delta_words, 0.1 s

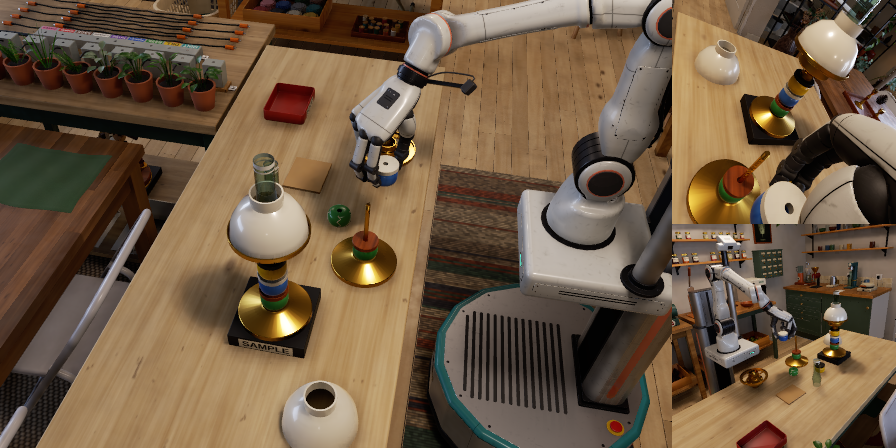R 119 846 1004, 1 100 0, -77 1 -64, 47, tips 21 29 176, 34 97 178, 9 97 178, -14 61 80, -31 59 72. Base. Camera 1052, 1 71 71, 100 -2 0

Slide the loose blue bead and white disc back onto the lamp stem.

R left 18 up 28 near 39 cw 2 close 15t501516497i499492498m500492498r500500500l501500500 B500500500
